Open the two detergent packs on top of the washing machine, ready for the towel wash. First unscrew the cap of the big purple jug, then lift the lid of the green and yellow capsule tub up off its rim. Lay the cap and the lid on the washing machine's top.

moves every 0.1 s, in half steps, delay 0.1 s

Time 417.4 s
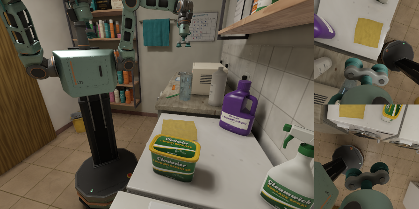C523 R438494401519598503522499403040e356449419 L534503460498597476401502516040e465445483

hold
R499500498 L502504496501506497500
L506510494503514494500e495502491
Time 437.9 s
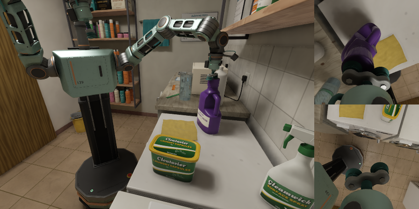C523 R438494400519598503522499402040e356449419 L569542432501600501420501440000e513479477

L500496500498494504500
hold
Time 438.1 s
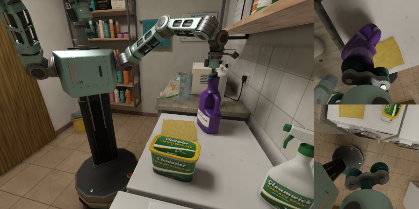C523 R438494400519598503522499402040e356449419 L569541432501600500422501438000e513479476

hold
L498490501497500499500
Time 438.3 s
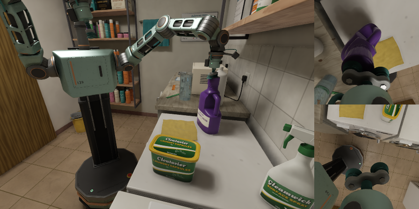C523 R438494400519598503522499402040e356449419 L569541432500600500422500438000e513479476

L497478499496502498500
L495466499497504495500
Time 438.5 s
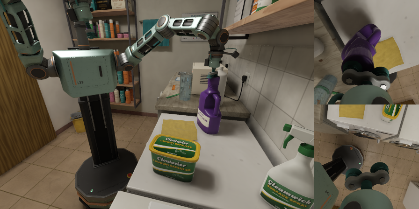C523 R438494400519598503522499402040e356449419 L569539432502600499422501438000e512478477

L487462494496508493500
L466468480492522491500
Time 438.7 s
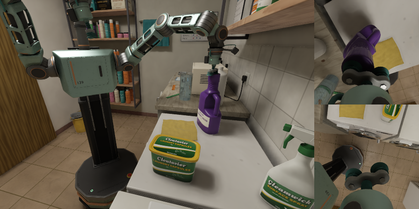C523 R438494401519598503522499402040e356449419 L568535432505600498420503440000e510475479

L440480467490540490500
L417494455489556488500
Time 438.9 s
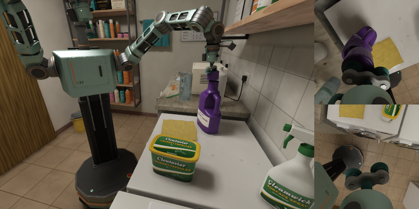C523 R438494400519598503522499402040e356449419 L562533428510599495413506451000e510471484

L403506447489570485500
L404526444497582483500
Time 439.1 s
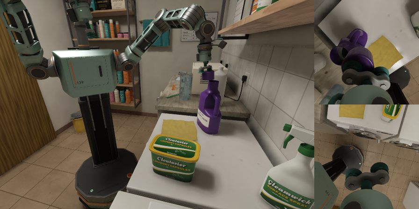C523 R438494401519598503522499402040e356449419 L552533423515598489404511474000e509468490

L410544443504590484500
L422564443509594488500
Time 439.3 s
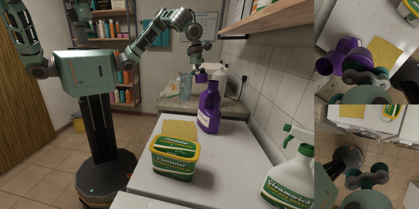C523 R438494401519598503522499402040e356449419 L542537417518597485402519506000e507467490

L434580448514594492500
L450592453518594495500
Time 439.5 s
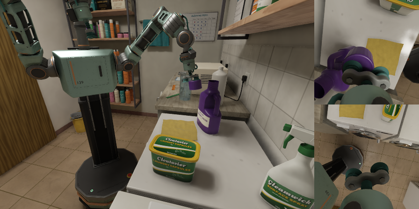C523 R438494400519598503522499402040e356449419 L535545411518597484411523539000e507467486

L462602457521594497500
L471608461523592501500
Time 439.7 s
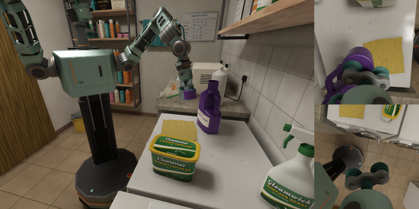C523 R438494401519598503522499402040e356449419 L531556406515598486430521568000e506470479

L478610462523590503500
L482608460519588505500
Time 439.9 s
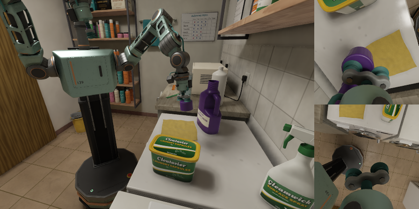C523 R438494401519598503522499402040e356449419 L528567402510599489457514589000e505475470

L483608459517586506500
L483610459517584506500
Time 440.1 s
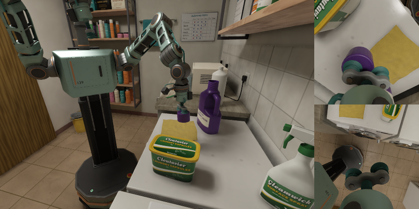C523 R438494400519598503522499402040e356449419 L526579397506600493487508599000e504481461

L484610461515580505500
L487602468510564506500
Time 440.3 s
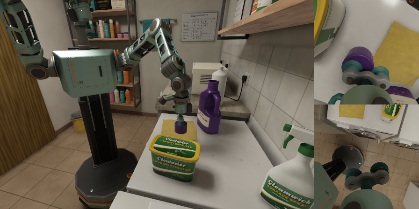C523 R438494401519598503522498402040e356449419 L524590393502600497517503599000e502489452

L493586479506542503500
L497564490505522501500
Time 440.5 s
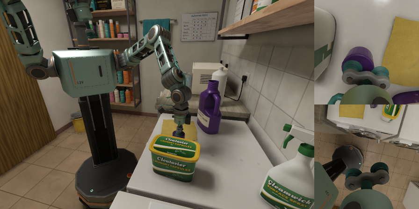C523 R438494400519598503522499402040e356449419 L523600390500600499533501594000e501497446

L499546498503508501500
L498530501502502499500
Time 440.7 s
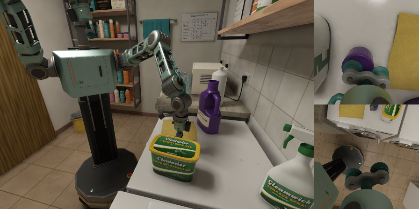C523 R438494400519598503522499402040e356449419 L523605390499600499537501593000e501501445

L498520501
L500510500
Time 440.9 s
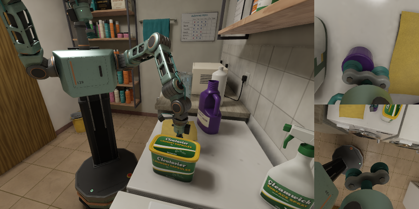C523 R438494401519598503522499402040e356449419 L523607390499600499537501593000e501502444

hold
hold
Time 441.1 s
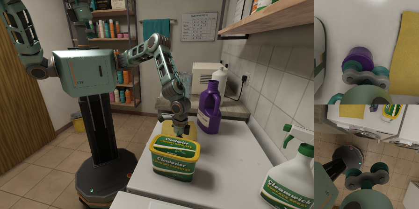C523 R438494401519598503522499402040e356449419 L523607390500600499537501593000e501502444

hold
L501504502502500499530
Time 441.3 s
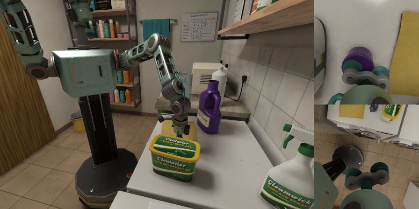C523 R438494401519598503522499402040e356449419 L523607390500600499537501593000e501502444

hold
hold
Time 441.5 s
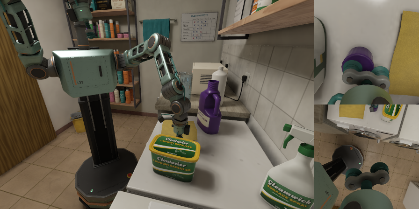C523 R438494401519598503522499402040e356449419 L523607390500600499537501593040e501502444

hold
hold
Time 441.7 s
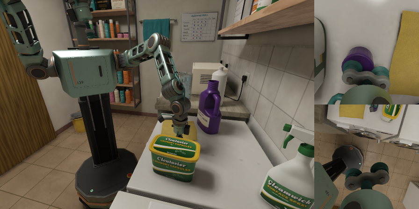C523 R438494401519598503522499402040e356449419 L523607390500600499537501593040e501502444

L500504500
hold
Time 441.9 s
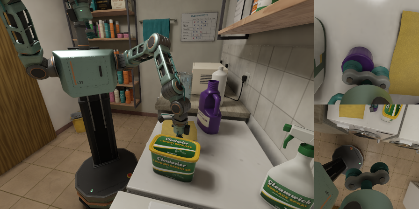C523 R438494401519598503522499402040e356449419 L523607390500600500537500593040e501502444

hold
R504510495499498498500 L502494499
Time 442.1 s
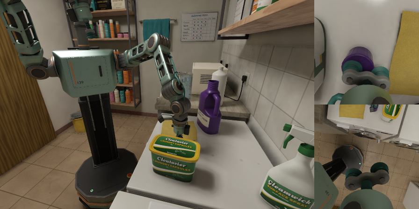C523 R438494401519598503522499402040e356449419 L523607390500600500537500593040e501502444

R508522493496496493500 L502480499
R514542488493492488500 L498456497499498498500
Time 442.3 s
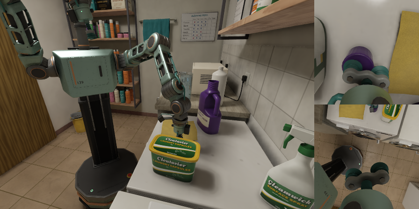C523 R439497400521598502523497403040e355450417 L523606390500600500537500593040e501501444

R520562482487486482500 L493434492494494497500
R525582474482482476500 L481416483479484491500
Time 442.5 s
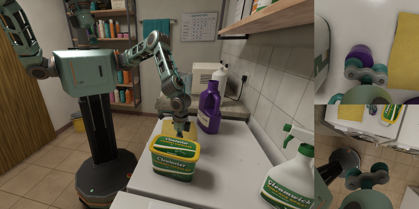C523 R441503398527596499528491404040e353452410 L523599389501600498535502594040e500496446

R529596474479480471500 L472412475467476487500
R535606473477480467500 L467422466461470488500
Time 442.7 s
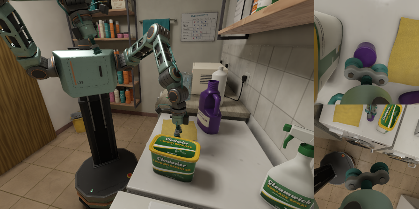C523 R444513395536593494533481408040e350457403 L520590387507599486528511595040e500488451

R538608469475478468500 L462440457460466491500
R538610467472478470500 L450452445468456500500
